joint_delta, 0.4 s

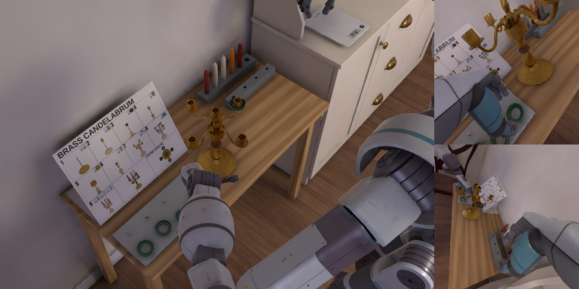R joints 110 77 -101 108 106 -53 -25, 614 -375 406, -1 0 -100, 64 77 -1, 37, tips 22 29 153, 30 87 155, 5 87 155. L joints 39 61 -58 110 37 -42 33, 583 273 66, 1 -1 -100, -93 38 -1, 68, tips 21 -14 153, 30 -102 155, 6 -102 155. Torso joints 551. Base. Camera -68 888 1485, 41 -45 -79, -75 -67 -1

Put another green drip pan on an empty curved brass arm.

R500500500499500500500500t500500500m500500500 L497497501497493502502499t500500500i500501500m501500500 B500500500
